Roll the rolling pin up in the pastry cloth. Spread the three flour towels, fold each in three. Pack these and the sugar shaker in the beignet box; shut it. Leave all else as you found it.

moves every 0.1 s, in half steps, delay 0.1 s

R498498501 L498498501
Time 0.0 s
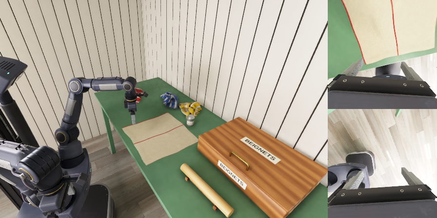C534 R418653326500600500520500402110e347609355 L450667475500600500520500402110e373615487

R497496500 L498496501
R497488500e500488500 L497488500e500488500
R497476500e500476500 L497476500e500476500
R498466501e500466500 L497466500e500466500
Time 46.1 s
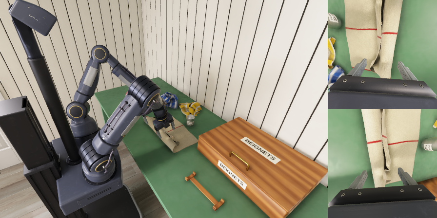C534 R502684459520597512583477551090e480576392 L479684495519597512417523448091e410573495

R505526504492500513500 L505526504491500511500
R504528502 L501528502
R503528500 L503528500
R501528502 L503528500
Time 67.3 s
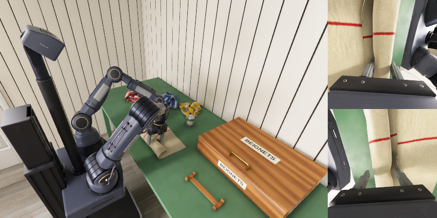C534 R483693447486599491583517553074e478594387 L459696482450581469431441457045e422606504

R499500498519502469497
R499498498519500469497
R497498500518500467500
R499498498519500469500
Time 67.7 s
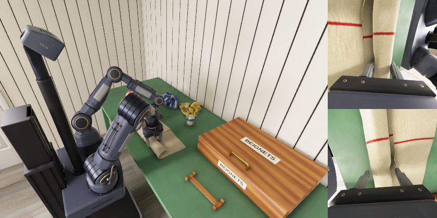C534 R483693447509599506584489552074e470588381 L459696482450581469431441457045e422606504

R500504500515500477500
R501512502512500482495
R504516502510500483500
R501514502508500484500
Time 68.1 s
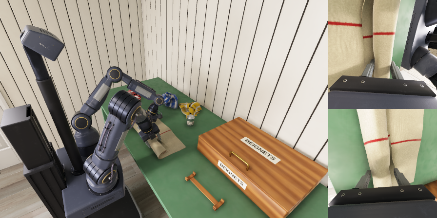C534 R484694447528594517580467550066e463585381 L459696482450581469431441457045e422606504

R498506501506500491500
hold
hold
hold
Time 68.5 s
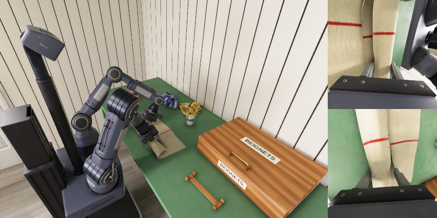C534 R484696448534591522578459548066e462584383 L459696482450581469431441457045e422606504

hold
R498500497500500500495
hold
R496500498
R496500498
R496500498500500500495
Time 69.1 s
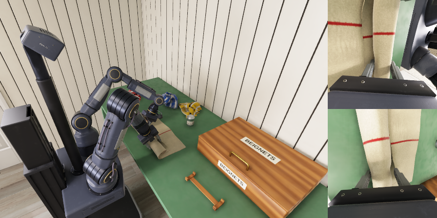C534 R484696447534591522578459548063e462584383 L459696482450581469431441457045e422606504

hold
R499500498500500500495
hold
R500498500500500500495
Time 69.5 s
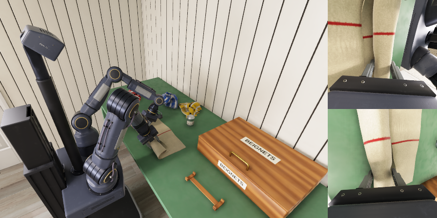C534 R483697447534591521578460548053e462584383 L459696482450581469431441457045e422606504

R498498501
R498498501500500500495
hold
R500498500500500500495
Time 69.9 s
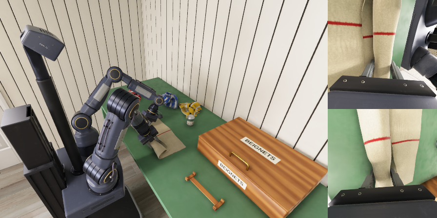C534 R483697447534592521578460548045e462584383 L459696482450581469431441457045e422606504

hold
R499498498500500500495
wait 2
L497498500
L496496498500502500524
L496494498
L498492497500502500530
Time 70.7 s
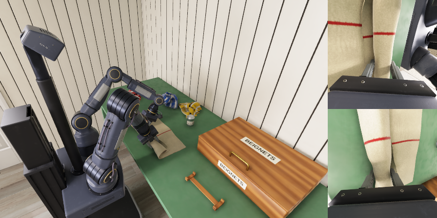C534 R483696447534592521578460549044e462584382 L459695482450581469431441457045e422606504

L503488500503502493500
R500500500 L508486504507502485529
R501500502493502510500 L507488507512500479500
R501498502485500523500 L506492505516500474503
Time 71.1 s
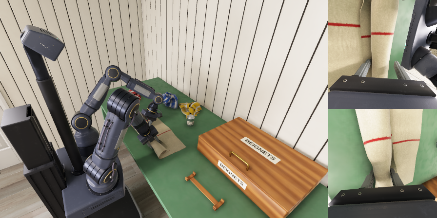C534 R483697447534592521578460549044e462584383 L460694482454584471428446456076e420603503

R501498502484500529500 L508494504517500473500
R501498502482500530500 L508494504517500473500
R501498502482500530500 L504496502517500473500
R501498502482500530500 L501498502517500473500
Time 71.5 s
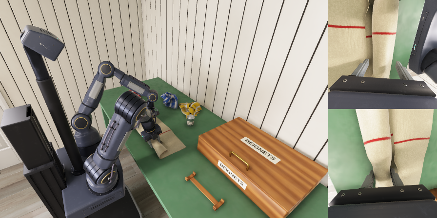C534 R484697447515598509584482552045e469588383 L462692484472594482420467450079e412596501

R501498502484500529500 L501498502517500473500
R502498503484500529500 L501498502517500473500
R501496502482500530500 L504500502517500473500
R501496502481498528500 L505504504517500473497
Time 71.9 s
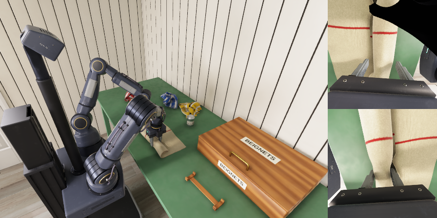C534 R485696448490599494584512552045e480596389 L463692484495600497415494447079e401589496

R501496502483498527500 L504504505517500473500
R503498500481500528500 L504504502517500473500
R503498500481500528500 L505506504517500473495
R503498500482500530500 L508510504517500473495
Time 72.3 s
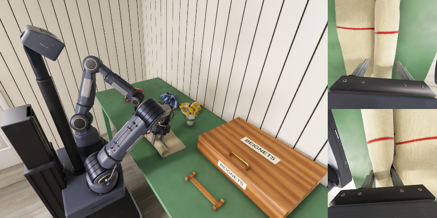C534 R486696449471594482580534550045e485602394 L464693485513599508416515448075e397586493

R503498500483500527500 L509512506517500473495
R503498500483500527500 L508512504516500474500
R500498500490500517500 L503506500510500483500
R500498500496500505500
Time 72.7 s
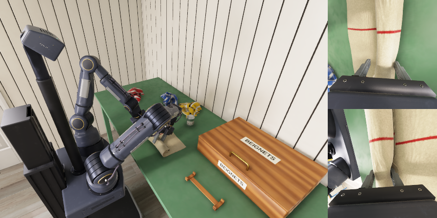C534 R486696449452582470570557544045e491611401 L466696486532593520421538451069e396583487

hold
hold
hold
L497500500500500500495
hold
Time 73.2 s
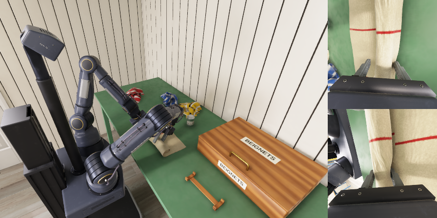C534 R487696449450581469568559543045e492613402 L466696486534591521422541452069e396583485

L496500498
hold
hold
L499500498
hold
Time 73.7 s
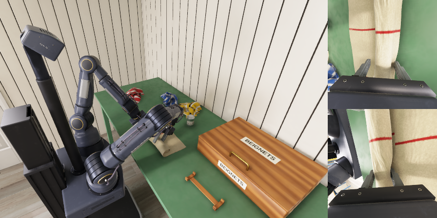C534 R487696449450581469568559543045e492613402 L466696486534591522422541452069e396583485

hold
L497498500500500500495
hold
L499500498500500500495
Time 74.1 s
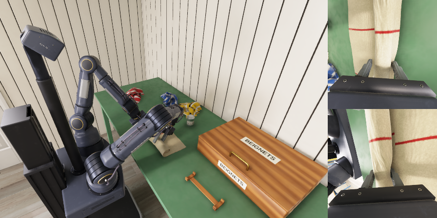C534 R487696449450581469568559543045e492613402 L466696486534591521422540452059e396583485

L499500498
L500498500500500500495
hold
L500498500502500499495
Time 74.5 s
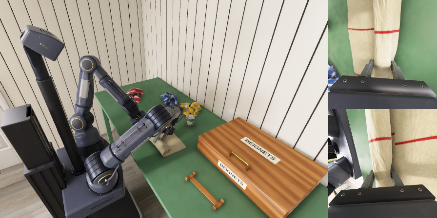C534 R487696449450581469569559543045e492613402 L466696486534592521422540452049e396583485

hold
L499500498500500500495
hold
L499500498500500500495
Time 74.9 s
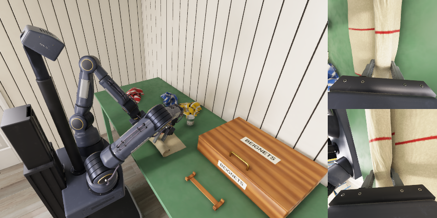C534 R487696449450581469569559543045e492613402 L466696486534592522422540452045e396583485

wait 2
R497496500
R496496498500500500527
R496494498
R497492500500500500533
R501488502504500495500
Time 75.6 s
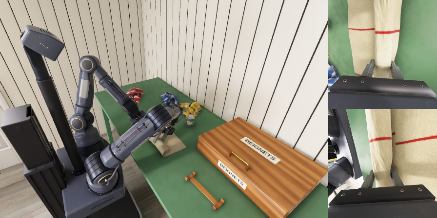C534 R486695449450581469569559543045e492612402 L466696486534591522422540452045e396583485

R508486504509500489526 L500500500498500501500
R508490504515500479500 L498498501493500510500
R505494504516500474500 L498500501486500522500
R504494502517500473500 L498500501481500528500
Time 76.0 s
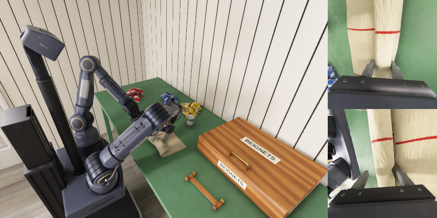C534 R488693450460588475575547547080e488606397 L466696486529594518420534450045e397584489

R504494502517500473500 L499498498481500528500
R500494500517500473500 L499498498482500530500
R499498498517500473500 L499500498482500530500
R499498498517500473500 L499498498479500530500
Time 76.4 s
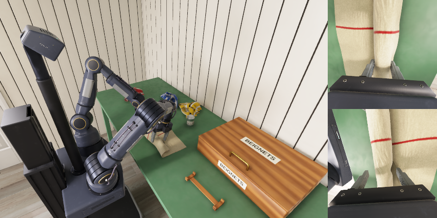C534 R488692451476596485582528551080e483599392 L466696486510599507416512448045e401588494

R499498498517500473500 L499498498481500528500
R497500500516500471500 L499498498481500528500
R500504500516500471500 L497498500481500528500
R503504500517500473500 L497498500481500528500
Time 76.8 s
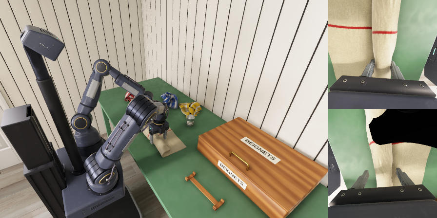C534 R488692450497600498585504553080e476593386 L466696486488599492416485448045e409594499

R503504500517500473496 L499496498482502530500
R503506500517500473500 L499496498482502530500
R504510502517500473495 L497498500483500527500
R505512504517500473500 L498498501481500528500
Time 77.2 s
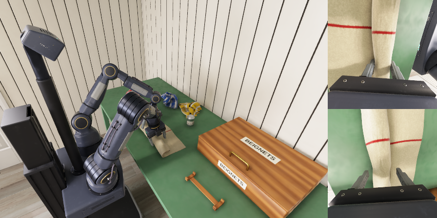C534 R489694451518598511583479552080e469588384 L466696486466592479422460452045e418602503

R502512503516500474497 L500498500483500527500
R501506502510500483500 L499498498488500518500
hold
hold
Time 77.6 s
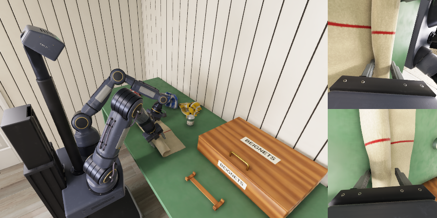C534 R490696452534592521578460549072e464585386 L466696486450581469431441457045e426610505

hold
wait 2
R497500500500500500495
R496500498
R495500496
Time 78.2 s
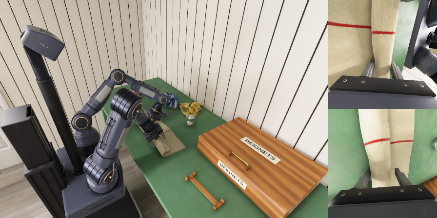C534 R490696452534592521578460549072e464585386 L466696486450581469431441457045e426610505

hold
R497500500500500500495
hold
R499498498500500500495
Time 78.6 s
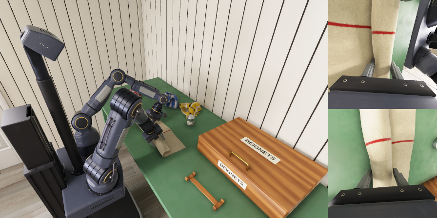C534 R490697451534592521578460549062e464585386 L466696486450581469431441457045e426610505

R499498498
R499500498502500499495
hold
R499498498500500500495
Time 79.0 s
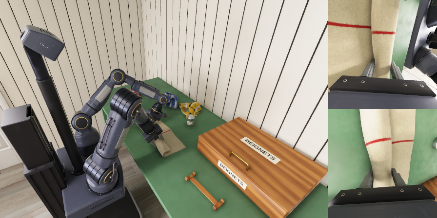C534 R490697451535591522577459548052e464585386 L466696486450581469431441457045e426610505

hold
R498498501500500500495
hold
R498498501500500500495
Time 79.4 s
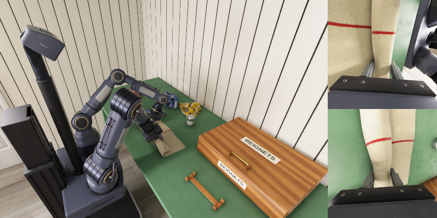C534 R490696451534592521578460548045e464585386 L466696486450581469431441457045e426610505

hold
R499500498502500499495
hold
R497498500500500500500
hold
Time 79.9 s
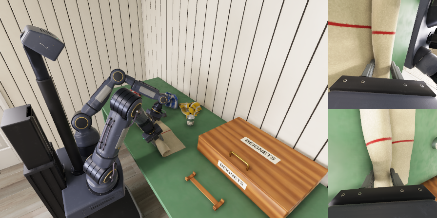C534 R490696451534592521578460548044e464585386 L466696486450581469431441457045e426610505

R500500500
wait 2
L497496500
L497494500500500500528
L496494498
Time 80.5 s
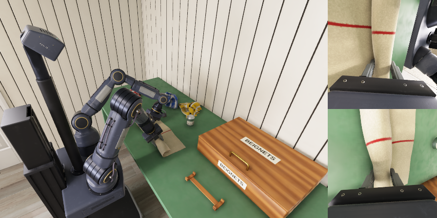C534 R490697451534592521578460548044e464585386 L466696486450581469431441457045e426610505

L496492498502502499534
L503490500504502492500
R499498498498500501500 L509490506508500487514
R500500500491500511500 L509494506513500481500
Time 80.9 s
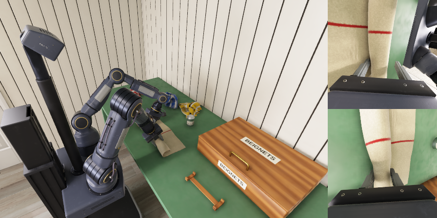C534 R490697451534592521578460548044e464585386 L466694486452582470430443457078e425608504

R500500500485500523500 L505492504516500474500
R499500498484500529500 L504492502516500471500
R497498500482500530500 L504492502517500473500
R497498500482500530500 L501494502517500473500
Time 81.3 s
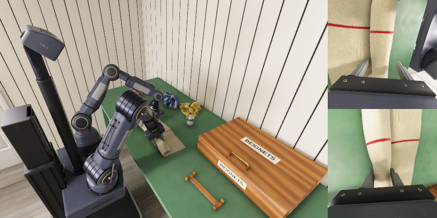C534 R490697451521597513582476551044e469588385 L467693487467592479422461451080e418601503

R497498500482498530500 L500498500517500473503
R499498498481498528500 L499498498517500473500
R500496500481498528500 L499498498517500473500
R498496501482500530500 L500500500516500471500
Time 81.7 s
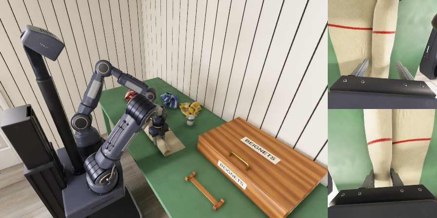C534 R490696451496600497585505553044e479596390 L468692487489599494416488448080e406592498

R497498500482500530500 L501502502517500473500
R499498498482500530500 L501502502517500473497
R499498498481500528500 L501504502517500473495
R500496500481500528500 L502508503519500472500
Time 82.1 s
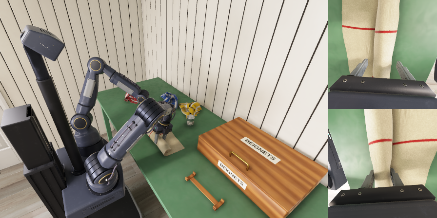C534 R490696451476596486582528551044e485601394 L468693488507600505415509447083e401588495

R500496500482498530500 L505510504517500473500
R499498498482498530500 L505512504517500473494
R499498498484500526500 L504510502516500474500
R499496498490500517500 L502504499508500484500
